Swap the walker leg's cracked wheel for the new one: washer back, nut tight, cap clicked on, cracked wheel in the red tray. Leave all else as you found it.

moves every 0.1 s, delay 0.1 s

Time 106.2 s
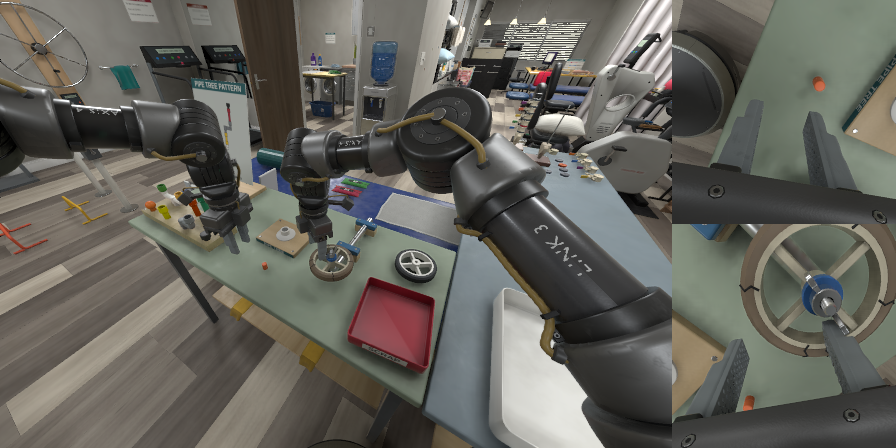C539 R491613359500600501543500410060e542525324 L440603354500600500530500595034e401515309 E497539

R534500517499506500500
R522500528499506500500
R502500530500506500500
R482500524500505500500
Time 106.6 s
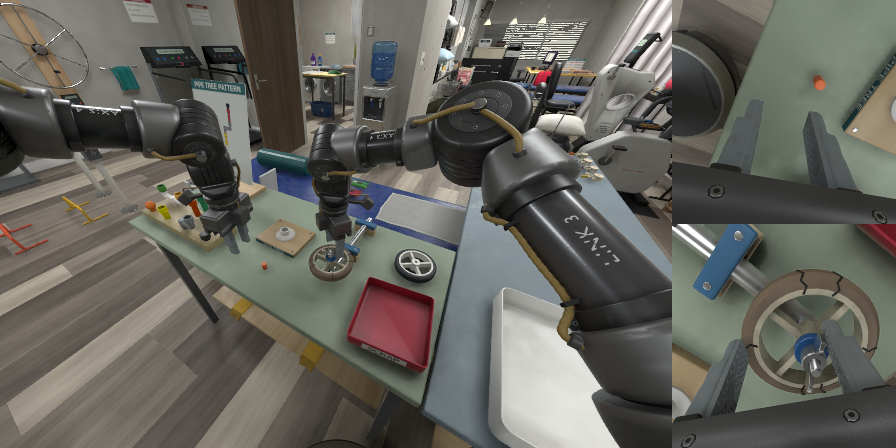C539 R501613364500600500536500407061e547526326 L440602354500600500530500595034e401515310 E497539

R469500509500505500500
R465500494500505500500
R475500479501506500500
R489499471501506500500e511488500
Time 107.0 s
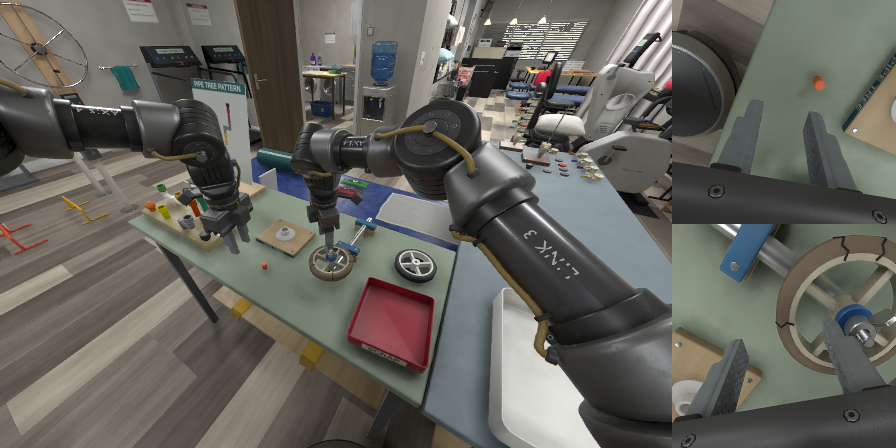C539 R493613369500600499530499404061e534530323 L440603354500600500530500595034e401515309 E497539

R512498473501506500500e531483505
R528498481500505500500e540486507
R537499497499505500500e540494508
R536500512499505500500e529498506
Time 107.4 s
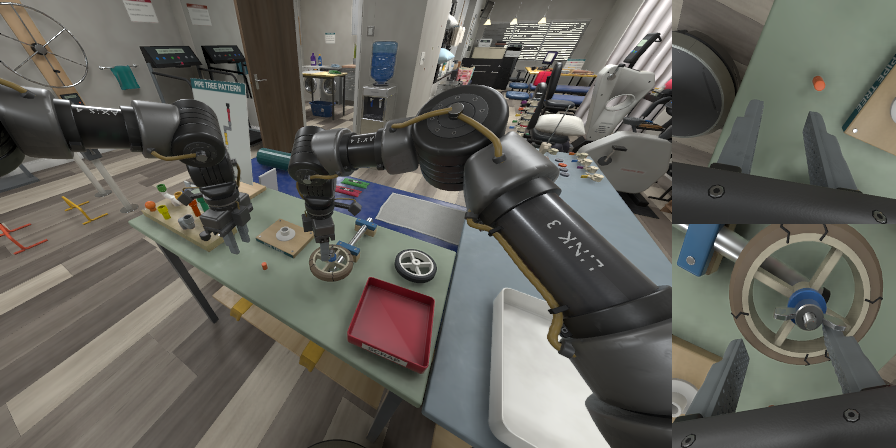C539 R494613360500600501522501403060e543525324 L440603354500600500530500595034e401515310 E497539

R523500525499506500500
R506500530500506500500
R484500525500505500500
R469500513500505500500
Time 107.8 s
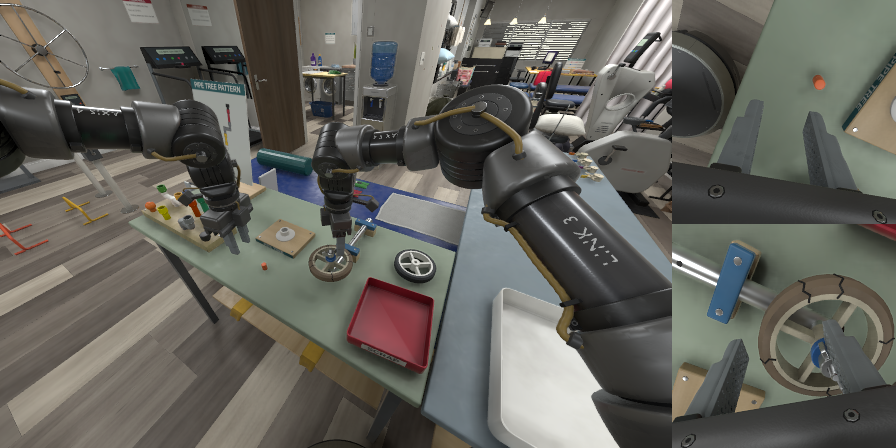C539 R502613368500600500514500401061e544528326 L440603354500600500530500595034e401515310 E497539

R465500496500505500500
R471500483501506500500
R489499473501506500500
R508499471500506500500
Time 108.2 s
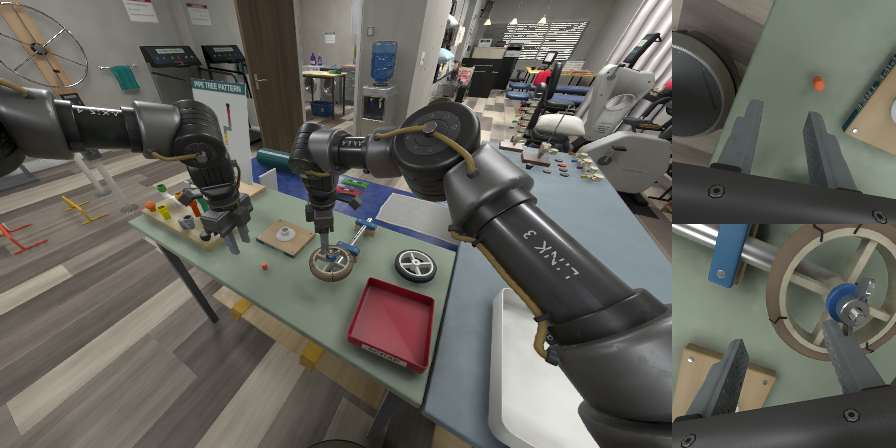C539 R491613366500600500507500400060e537530324 L440603354500600500530500595034e401515309 E497539

R527498479500505500500
R537499492500505500500
R536499509500505500500
R527500521499506500500e512500502
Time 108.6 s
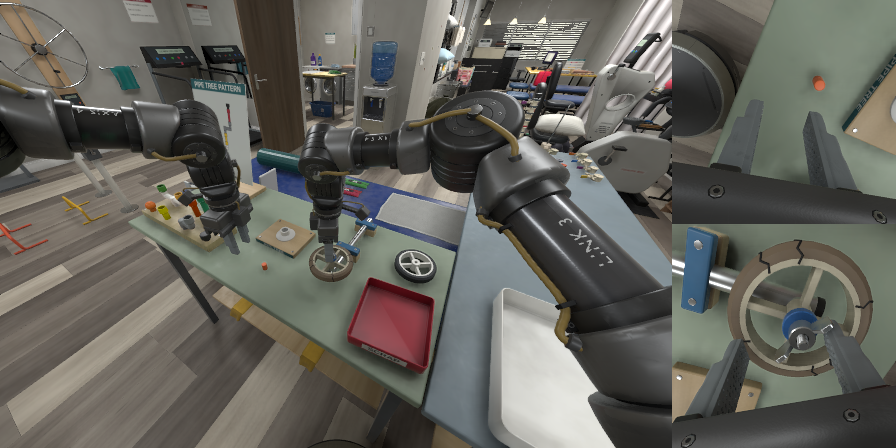C539 R499613360500600501501501400061e549527326 L440603354500600500530500595034e401515310 E497539

R506500528499505500500e486503498
R487500528500505500500
R471500516501505500500
R465500502501506500500
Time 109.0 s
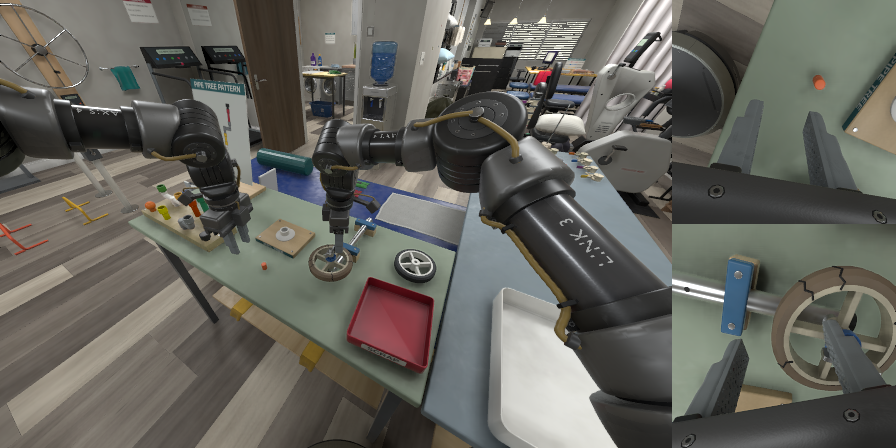C539 R502613370500600500492500400061e542530326 L440603354500600500530500595034e401515309 E497539

R471499485500506500500
R484499474500505500500e502492498
R506499471500505500500e528485503
R524499475500506500500e542486506
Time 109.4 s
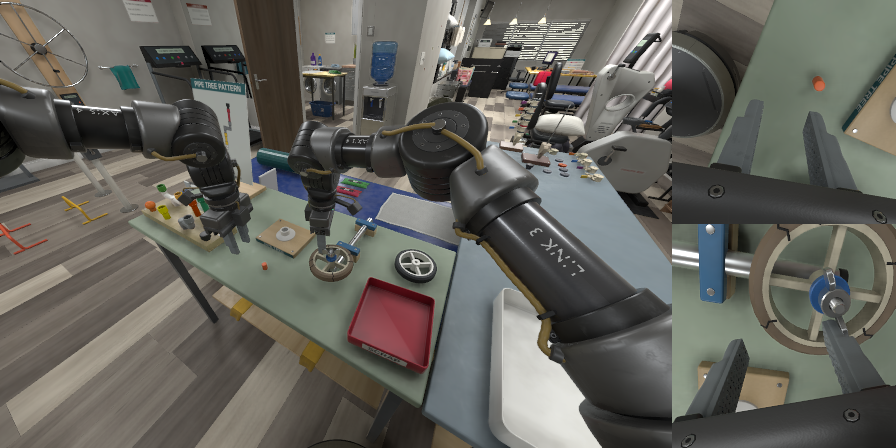C539 R493613364500600500485500401060e541528325 L440603354500600500530500595034e401515309 E497539

R537499488500506500500
R538500503499505500500
R527500519499505500500
R510500527499505500500
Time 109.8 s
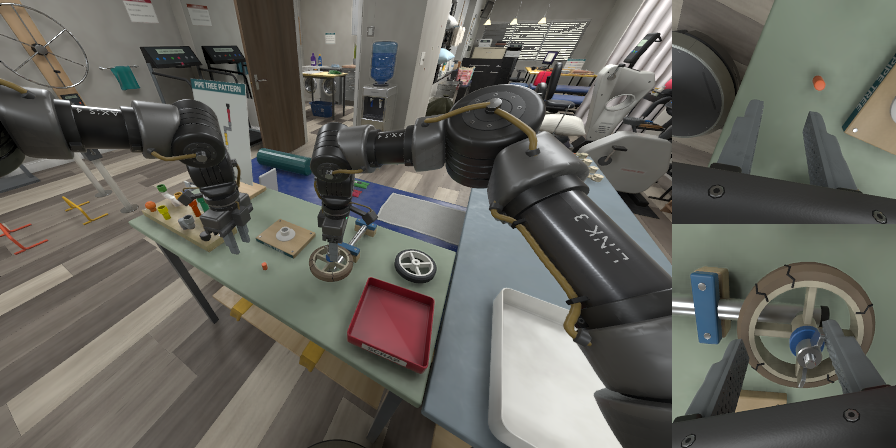C539 R505612361500600500477500403061e554526327 L440603354500600500530500595034e401515310 E497539

R488500527500506500500
R473500521501506500500
R466500505501505500500
R469499490501505500500
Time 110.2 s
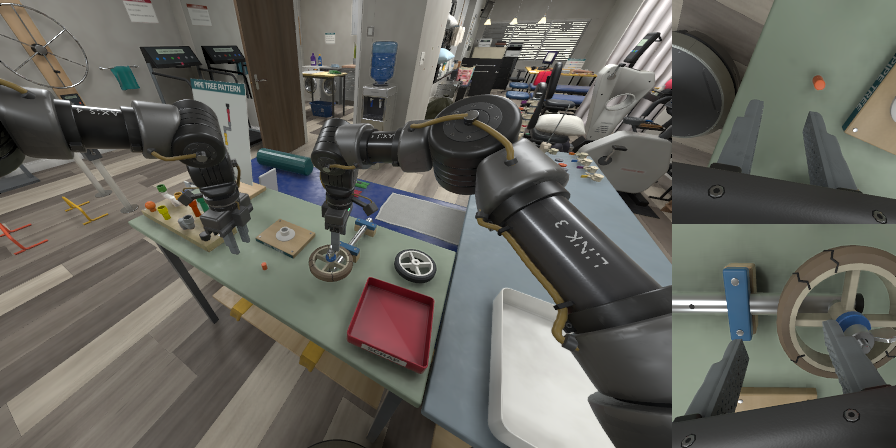C539 R502612369500600500471500404061e545529326 L440603354500600500530500595034e401515309 E497539

R484500475500505500500e501495499
R503499469500506500500e524489503
R523499473500506500500e540485505
R535498483500506500500e544484503
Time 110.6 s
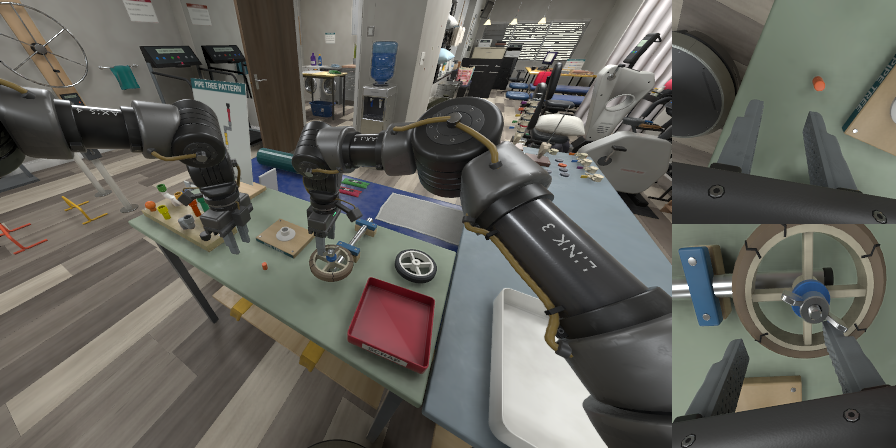C539 R496612363500600500464500407061e543528325 L440603354500600500530500595034e401515309 E497539

R536499500500505500500e534489502
R528500514499505500500e519496501
R512500522499505500500
R498500522500504500500
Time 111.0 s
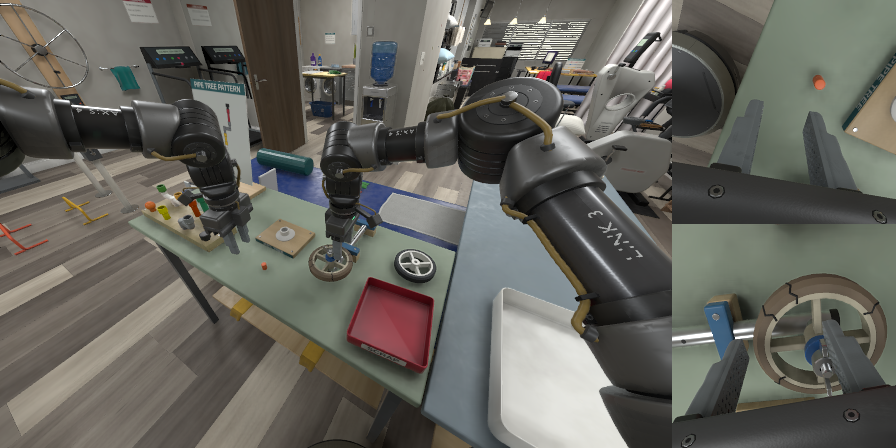C539 R507612361500600500458500409061e556524327 L440603354500600500530500595034e401515310 E497539

R493500515
hold
hold
hold
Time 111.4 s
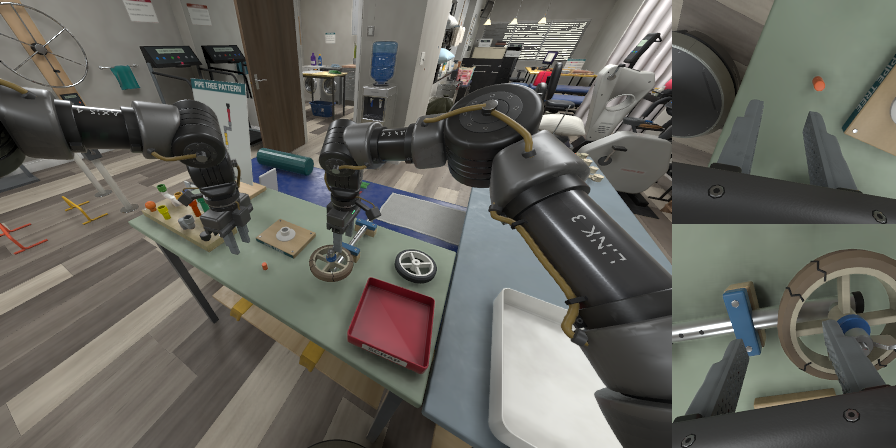C539 R507612367500600500454500411061e552526326 L440603354500600500530500595034e401515309 E497539

hold
R503500490
R505499480
R500499472
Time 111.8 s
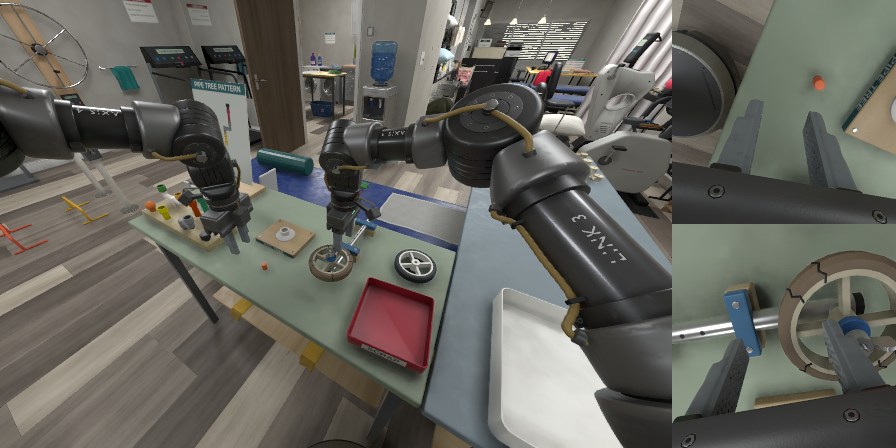C539 R508612365501600500454501411061e556525326 L440603354500600500530500595034e401515309 E497539

R491499471
R482500478
R478500487
R479501498
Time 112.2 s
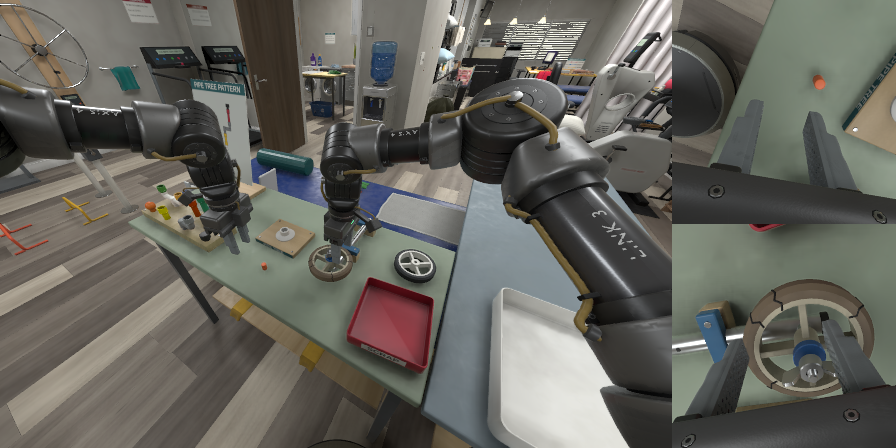C539 R504612355500600501454501411061e554525327 L440603354500600500530500595034e401515310 E497539

R483500503
R491500504
hold
hold
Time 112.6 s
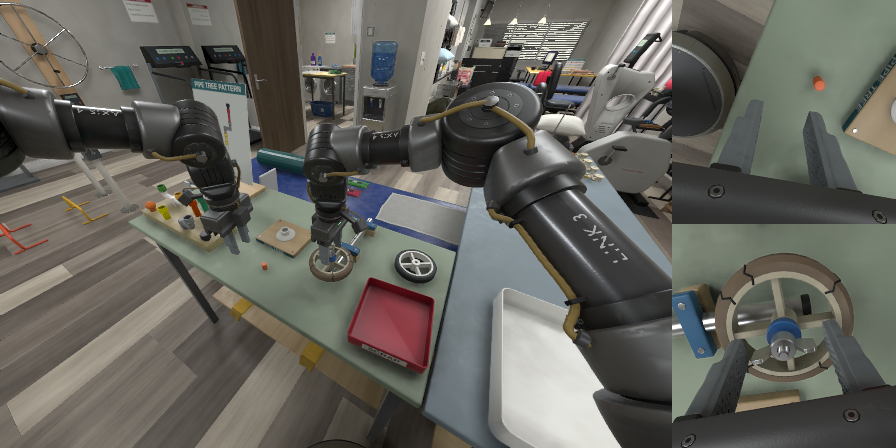C539 R498612356501600500454501411061e550525326 L440603354500600500530500595034e401515309 E497539

R500500500
hold
R500500500500501500460
R500500500500501500460
R500499500500500500460
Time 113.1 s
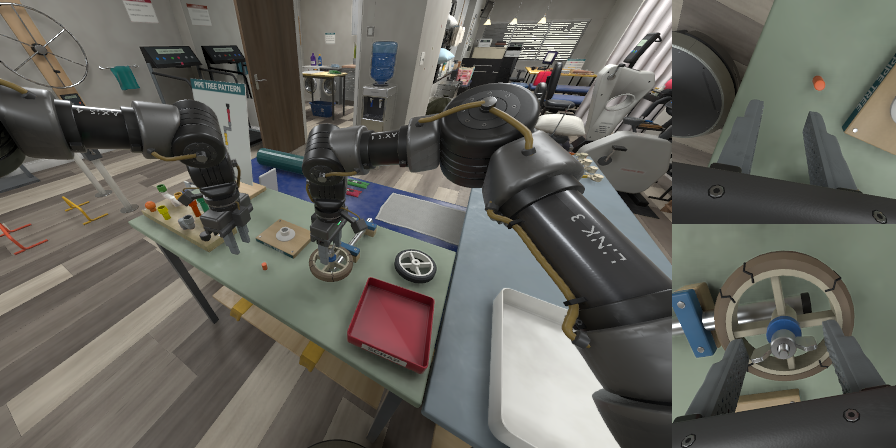C539 R498612356500600500454501411058e549526326 L440603354500600500530500595034e401515309 E497539

R500499500500500500490
R500499500500500500490
R500497500500500500490
hold
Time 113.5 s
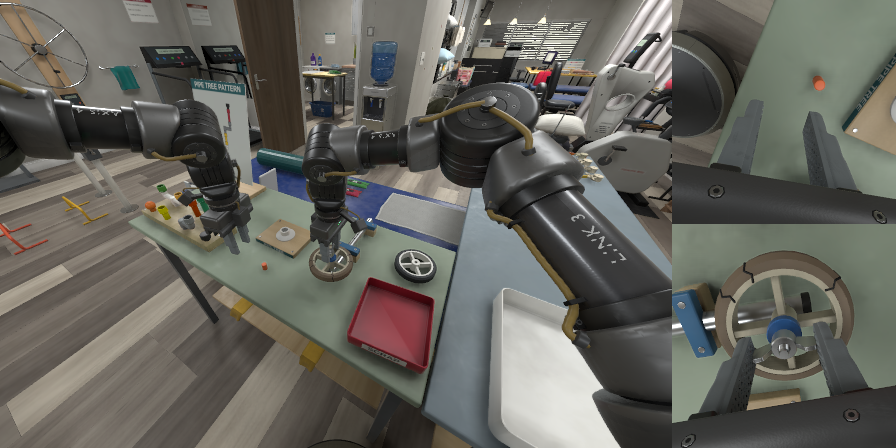C539 R498612356500600500454500411047e549525326 L440603354500600500530500595034e401515310 E497539

R500497500
hold
hold
hold
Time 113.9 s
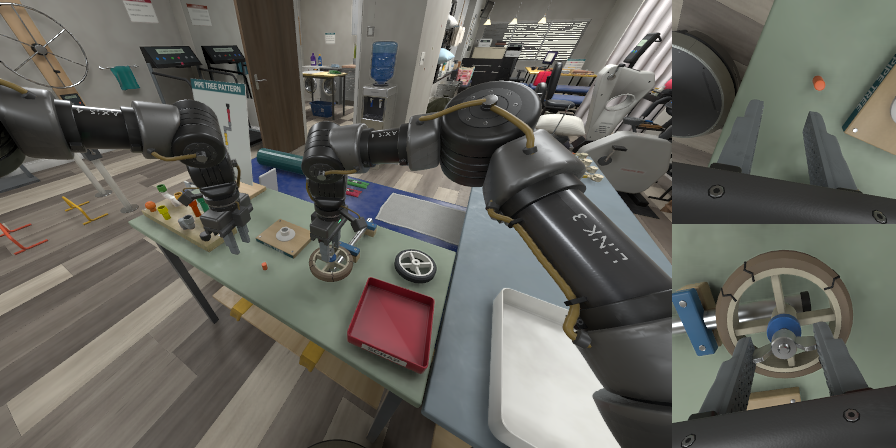C539 R498611356500600500454500411047e549525326 L440603354500600500530500595034e401515309 E497539

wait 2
R500487500 L512499500500500500514
R502476500500499500500e501482493 L526499501
R511472504500496500500 L542498502
R523482509500492501500 L550498502
R538499515500488500500 L556497502
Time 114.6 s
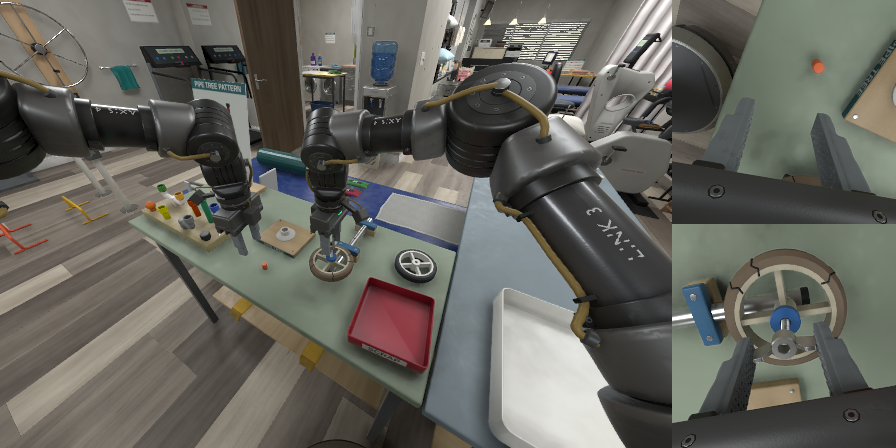C539 R501603357501600500457501410047e553519324 L451602354500600500530500595048e412515313 E497539

R547516519500485500500 L557498503
R550526520499483500500 L556498503
R550527520500483500500 L556498503e549500506
R550527520500483500500 L556499502
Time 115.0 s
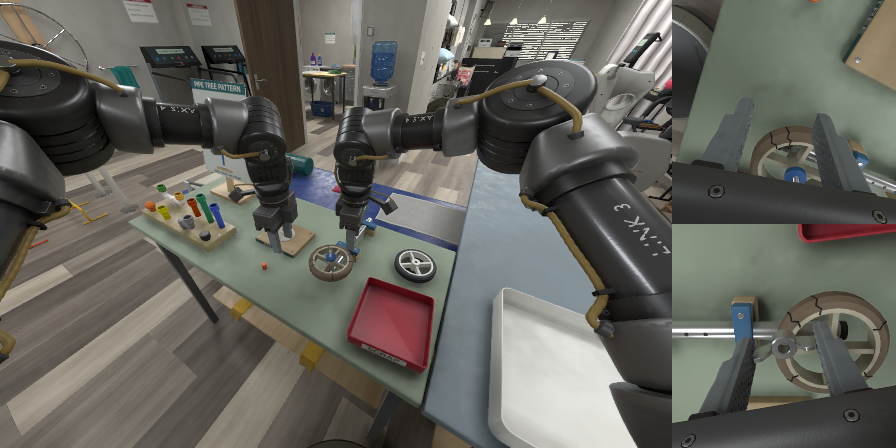C539 R518609364500600500476500403047e565522326 L473601355500600499530501595048e429516317 E497539

R548528519501484500500e527511503 L555502502
R541536516500486500500e520519505 L550510502
R529544511500490500500e516531508 L540517502
R515546506500495499500e509535509 L523524502
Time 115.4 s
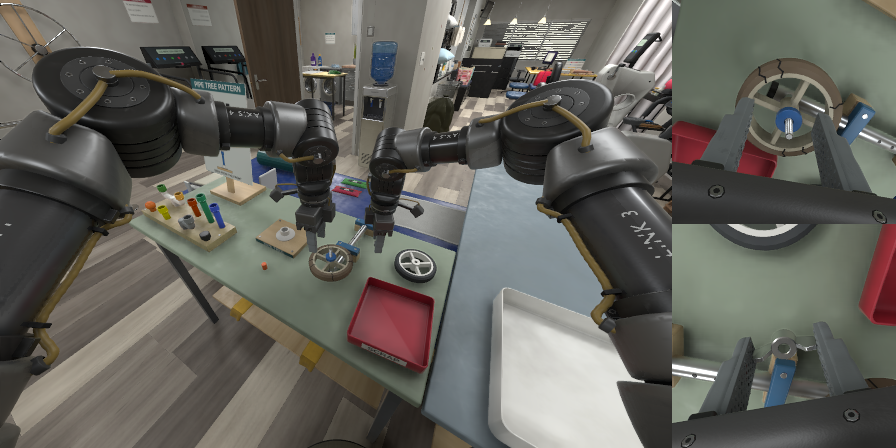C539 R535622371500600499497499400047e574530328 L493603356500600500530501595048e448519318 E497539

R505541503501498499500 L509528501
R499530501 L501527500
R498519499 L499522499
R500508499 L500513499
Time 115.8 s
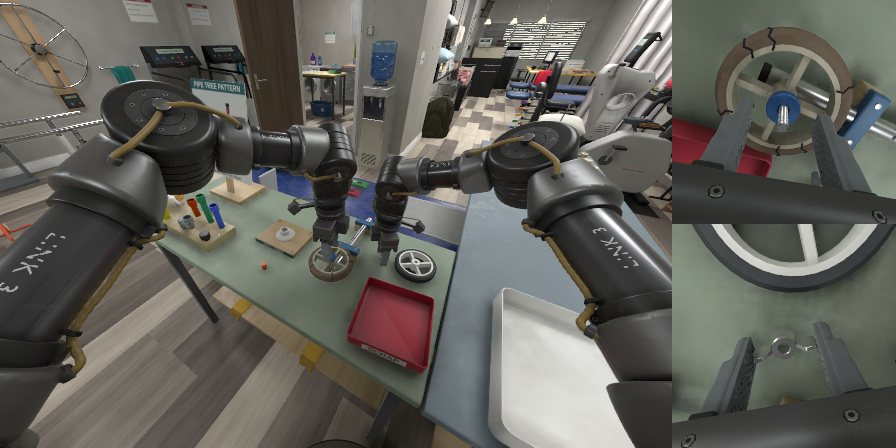C539 R538636372501600500500500400047e575539330 L498614356500600499530501595048e451526320 E497539

R501503499
hold
hold
hold
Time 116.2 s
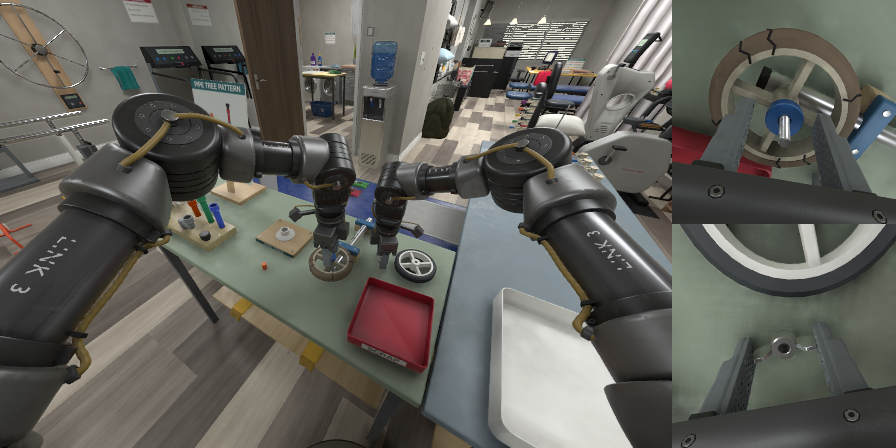C539 R538638372501600500500500400047e575540331 L498616356500600500530500595048e450527321 E497539

R500501500500500500515 L499499500500500500460
L500499500500500500460
L500500500500500500460
L500500500500500500466
hold
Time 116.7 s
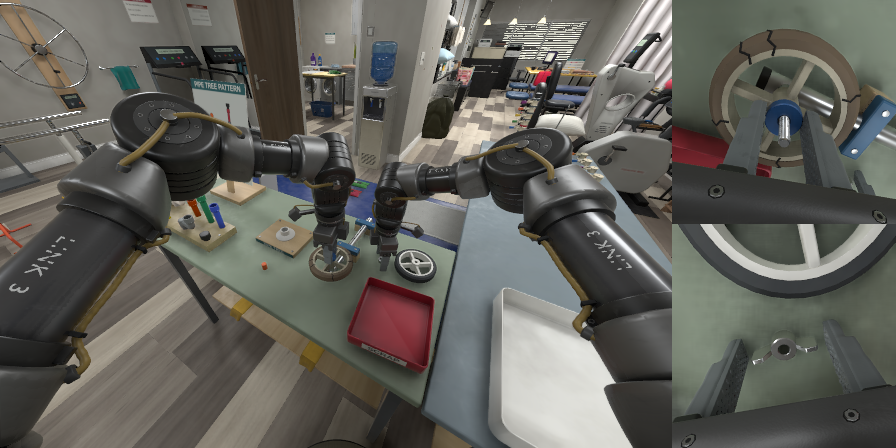C539 R538638372501600500500500400062e575540331 L498616356500600500530500595028e450527320 E497539

hold
L500494500
L500483500
R500492500 L500472500
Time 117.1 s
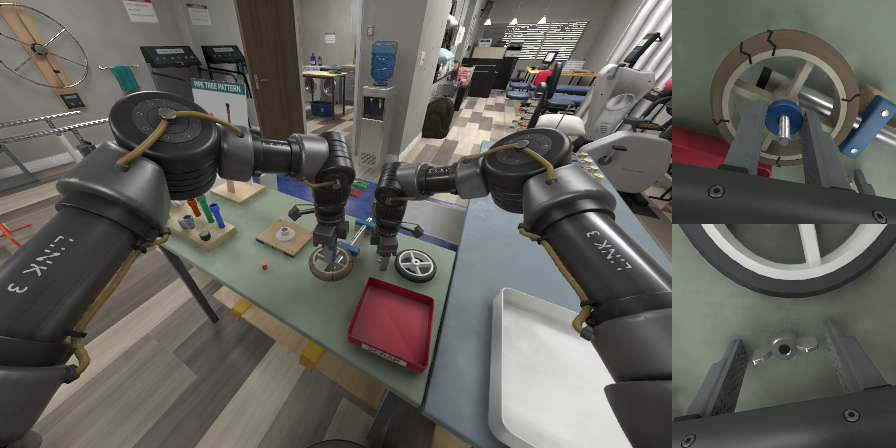C539 R538638372501600500500500400062e575540330 L498614356500600500530500595028e450527320 E497539

R500479499 L500466500
R498463499 L492468499
R495451498500499500500 L479473498
R486448495499497500481 L463484498e465483496
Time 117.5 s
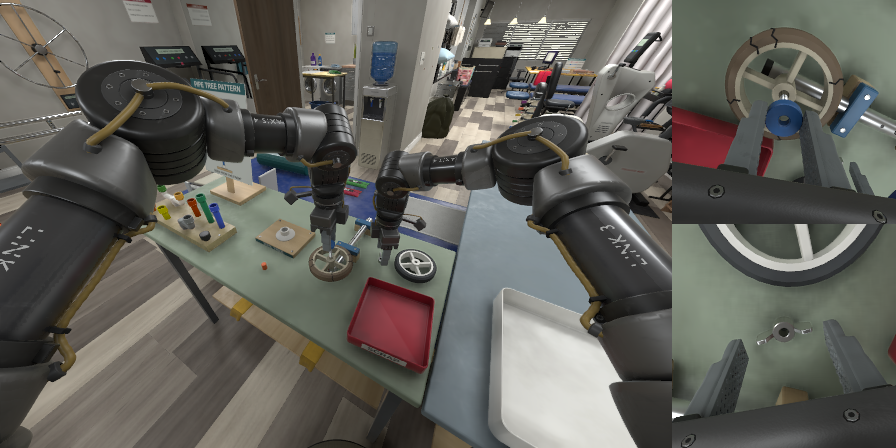C539 R537629372500600501500501400062e575535330 L496602356500600500530500595028e449520318 E497539

R474452490499495500500 L451495498
R462459485500493500500 L444502498
R455465482500492500500e471475492 L443505497
R451472480500491500500e466479492 L446505497
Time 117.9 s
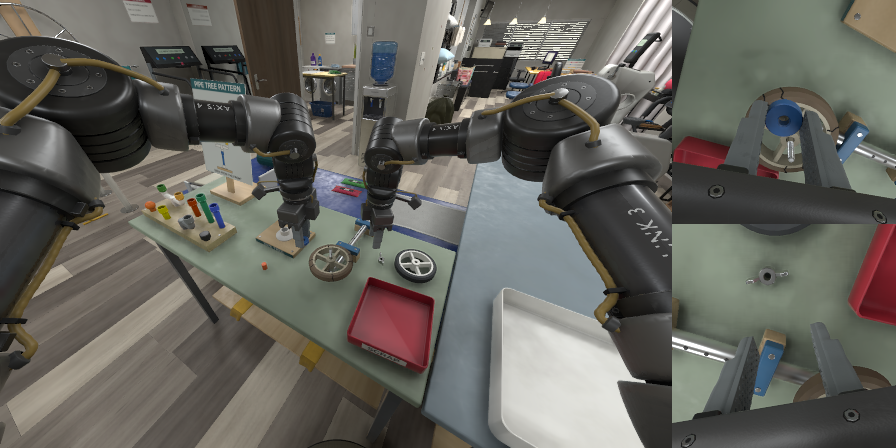C539 R527611368500600500507500400043e571523326 L477600355500600500530500595028e434515317 E497539

R450475480500491500500e463482492 L449504497
R450484479500491500500 L457503498
R450495480500491500500 L468502498
R459511483499493500500 L481502499
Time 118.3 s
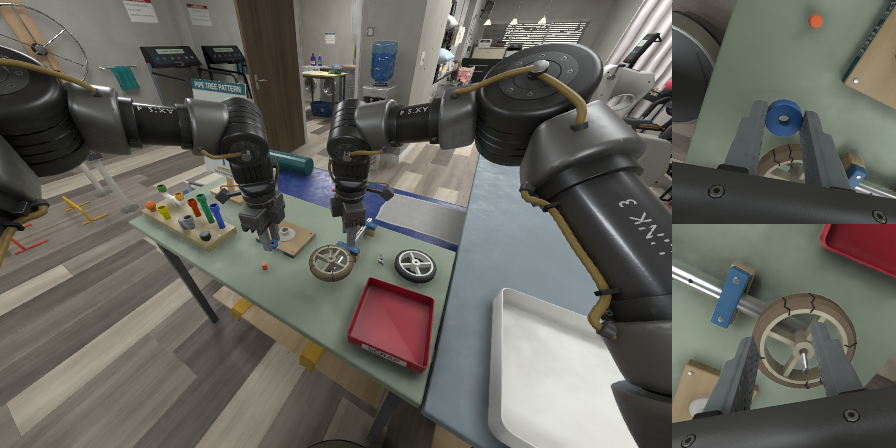C539 R508602360500600501519500402043e558516324 L459602355500600500530500595028e416515315 E497539

R474523490499495500500 L492501500
R489531496
R498533499
R501531500 L501499500
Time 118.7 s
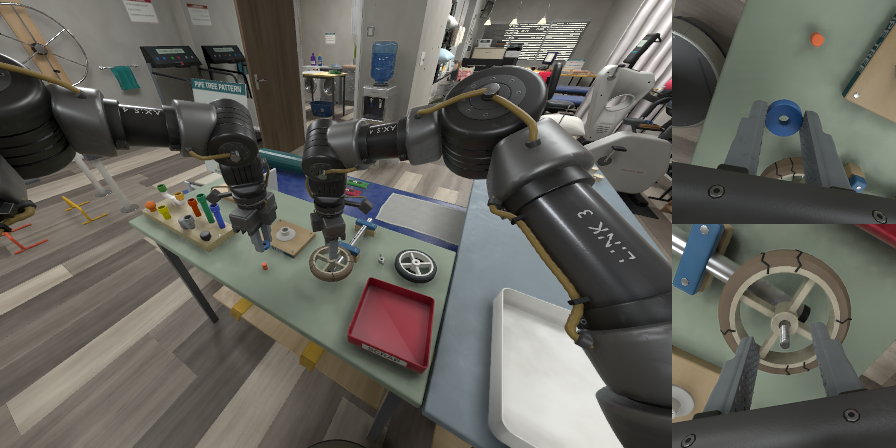C539 R498613356501600500525499403043e548524325 L455602354500600500530500595028e412516314 E497539

R501526500
R500519499
hold
R500502500
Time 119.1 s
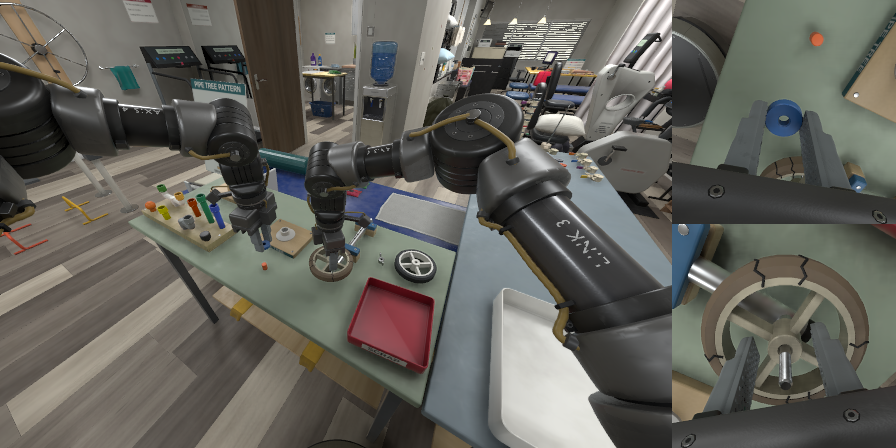C539 R498621356501600500525499403043e548529327 L455602354500600500530500595028e412515314 E497539

hold
R500500500
R500500500500500500460
R500500500500500500460
R500500500500500500460
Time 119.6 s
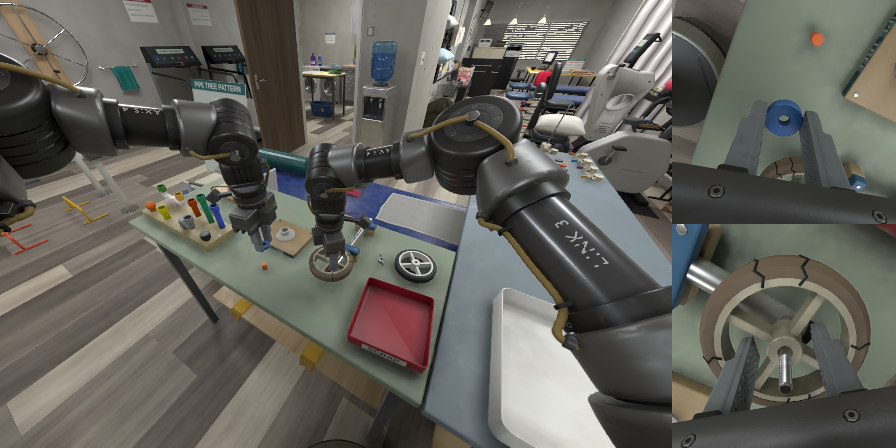C539 R498621356501600500525500403042e548529327 L455602354500600500530500595028e412515314 E497539

R500500499500500500466
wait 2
R500497500
R500487500e501488496
R500474500
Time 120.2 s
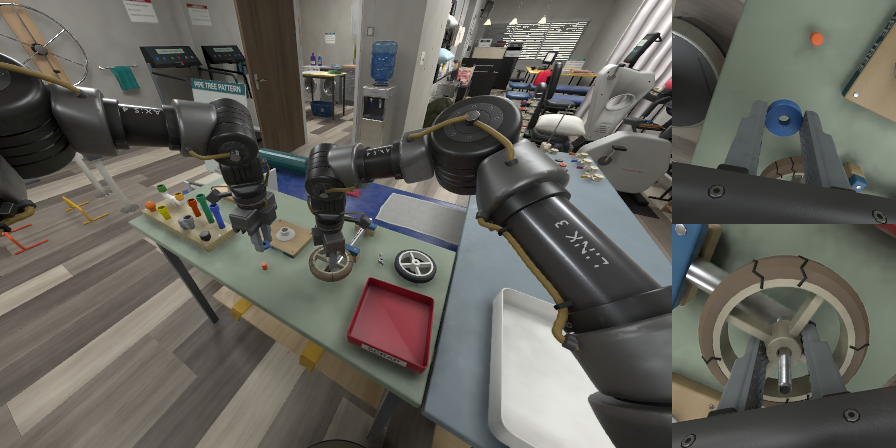C539 R498620356501600500525499403029e548528326 L455602354500600500530500595028e412515314 E497539

R500464500
R500460500
R500459500
R503461497
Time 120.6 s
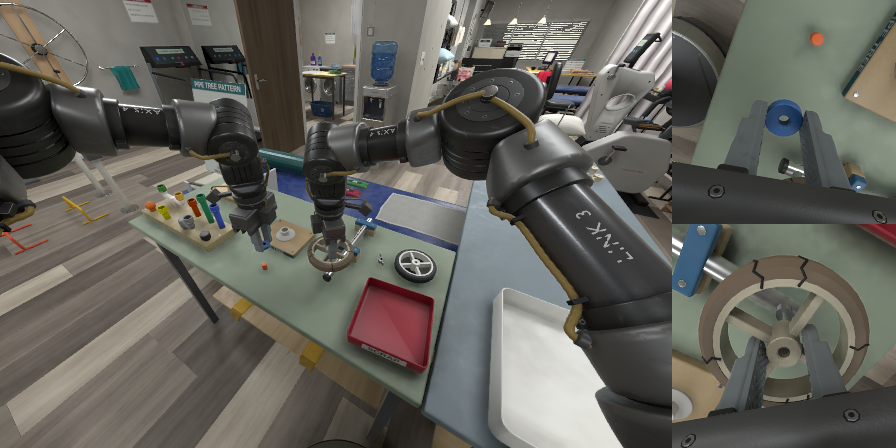C539 R498607356501600500525500403029e548518323 L455602354500600500530500595028e412515314 E497539

R514471487
R528483474
R539498466e552488499
R543508463500500501500e553495500
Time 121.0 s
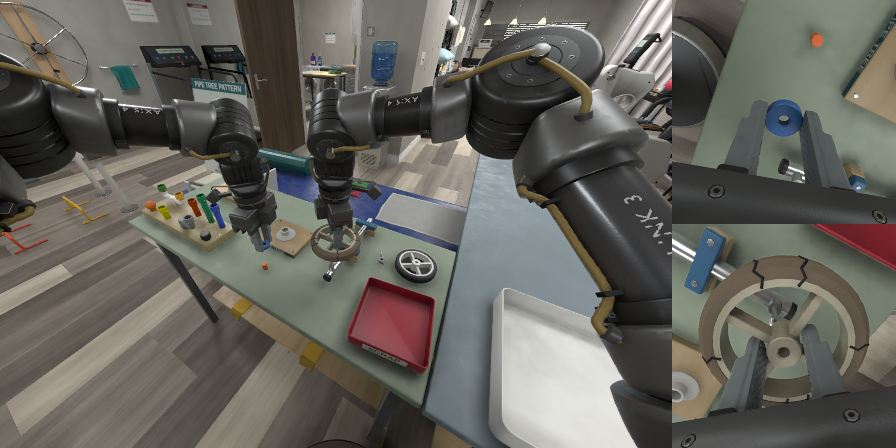C539 R503597351501600500525500403029e556513321 L455602354500600500530500595028e412515314 E497539

R543518462
R540524463
R538529464
R538530465
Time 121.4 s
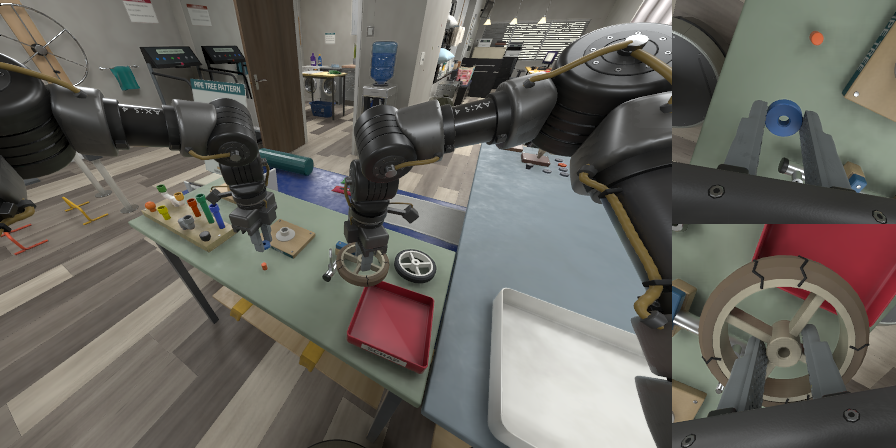C539 R521605335500600501525501403029e579515322 L455602354500600500530500595028e412516314 E497539

R537530466
R534529469
R522526479e515515502
R511522489
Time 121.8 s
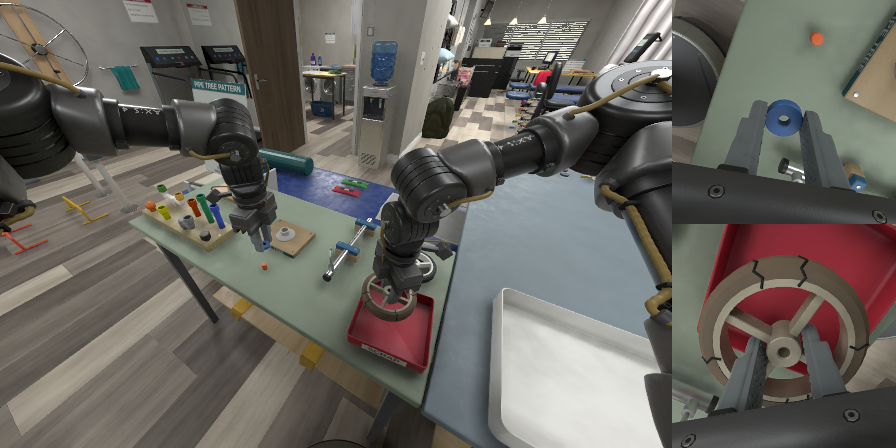C539 R534617323500600500525500403029e590522323 L455602354500600500530500595028e412516314 E497539

R503514497
hold
hold
hold
